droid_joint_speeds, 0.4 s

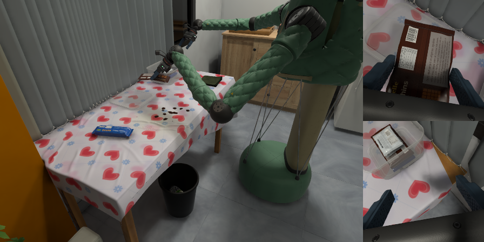R joints 49 64 -51 101 -90 52 -23, 837 -381 937, 46 53 -71, 75 -66 0, 101. L joints 41 33 -43 108 -164 84 52, 876 192 899, 71 10 -69, 13 -99 -1, 89. Torso joints 670. Base. Camera 324 1451 1430, 24 -80 -54, -96 -27 -3

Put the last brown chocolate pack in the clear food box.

[0.00, 0.00, 0.00, 0.00, 0.00, 0.00, 0.01, 0.08, 0.24, -0.20, -0.33, -0.14, 0.07, -0.10, 0.02, 0.20, -0.002, 0.000, 0.000, 0.000]
